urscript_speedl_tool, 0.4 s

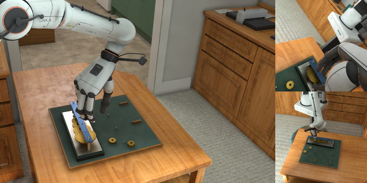R -100 649 877, -1 100 5, -62 3 -79, 38, tips 21 37 176, 34 96 178, 9 96 178, -14 57 94, -30 55 85. Base. Camera 792, 4 53 85, 100 -7 0

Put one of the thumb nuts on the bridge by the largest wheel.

speedl(in_tool([0.069, -0.040, 0.005, -0.05, 0.03, -0.68]), a=5)
rq_move(184)
set_thumb([0.000, 0.000, 0.000])
set_index([0.000, 0.000, 0.000])
set_middle([0.000, 0.000, 0.000])
set_ring([0.000, 0.000, 0.000])
set_little([0.000, 0.000, 0.000])
set_base([0.000, 0.000, 0.000])
